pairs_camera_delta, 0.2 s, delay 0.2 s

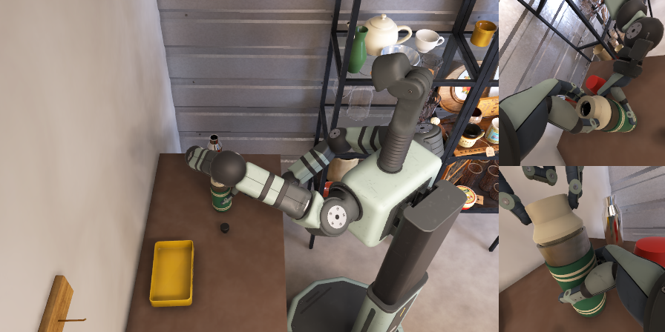R -108 101 1701, -86 51 10, -35 -71 61, 68, tips 13 -2 105, 18 82 106, 4 75 107, -11 76 103. L -103 28 1616, 1 66 75, -49 66 -57, 39, tips 12 -12 104, 20 -64 105, 5 -64 105, -9 -35 48. Base. Camera 1425, 0 -66 -76

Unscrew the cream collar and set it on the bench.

R: position x=+0 y=+0 z=+1 rotation rx=-0.2 ry=+0.2 rz=-0.1 grip=-15 thumb thumb_x=+0 thumb_y=+26 thumb_z=+1 index index_x=+0 index_y=-11 index_z=+2 middle middle_x=+0 middle_y=-12 middle_z=-1 ring ring_x=+0 ring_y=-6 ring_z=+0 | L: position x=-1 y=+0 z=-2 rotation rx=-0.1 ry=-33.0 rz=-38.1 grip=-15 thumb thumb_x=+3 thumb_y=-23 thumb_z=-5 index index_x=-2 index_y=+13 index_z=-3 middle middle_x=+0 middle_y=+12 middle_z=-4 ring ring_x=+0 ring_y=-1 ring_z=-1 | base forward=+0 left=+0 turn_left=+0.0
